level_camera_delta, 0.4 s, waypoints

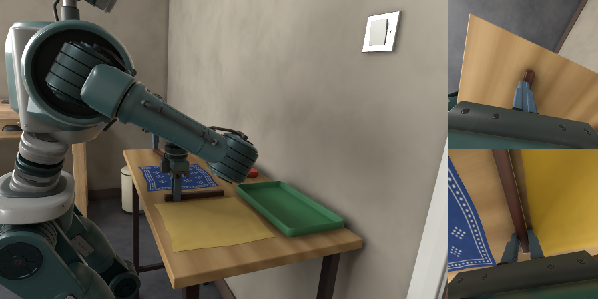R -121 360 843, 1 100 1, 38 0 -92, 20. L -293 344 1347, 1 100 1, 84 -2 54, 0. Base. Camera 376, 2 24 97, 100 -7 0

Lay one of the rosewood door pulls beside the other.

R500481501500500500480 L496494499499500502501 B500500500
